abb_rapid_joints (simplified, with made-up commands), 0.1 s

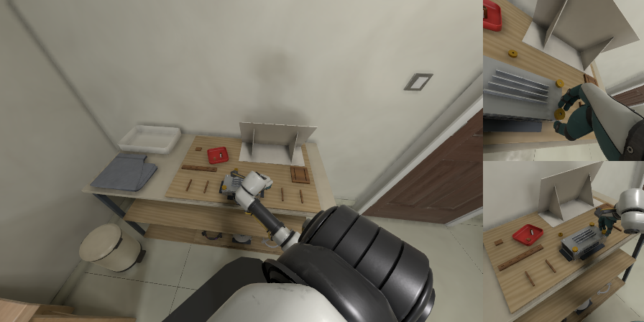R joints -7 18 104 -18 -86 71, 358 -413 80, -1 -1 -100, 37 -93 0, 29, tips 15 25 124, 24 68 125, 6 69 125, -10 42 59, -22 40 53. Torso joints 456. Base. Head -39 45. Camera 53 -55 760, 55 -44 -71, -63 -78 0
MoveAbsJ [-6.6,17.7,104.4,-17.9,-85.7,71.3], v10, fine, tool0;
g_MoveTo 29.1;
Set_thumb [15.3,24.5,124.1];
Set_index [23.9,68.3,124.9];
Set_middle [6.2,68.9,125.4];
Set_ring [-9.9,41.5,58.8];
Set_little [-22.1,40.0,53.5];
Set_torso [455.8];
Set_base [0.0,0.0,0.0];
Set_head [-39.0,45.4];

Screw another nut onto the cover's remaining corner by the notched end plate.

MoveAbsJ [-16.4,29.1,110.8,-1.2,-68.2,53.3], v800, fine, tool0;
g_MoveTo 31.5;
Set_thumb [15.0,23.9,124.1];
Set_index [24.2,69.9,125.0];
Set_middle [6.2,69.4,125.4];
Set_ring [-9.9,41.0,63.7];
Set_little [-21.1,39.6,57.4];
Set_base [0.1,0.0,0.0];
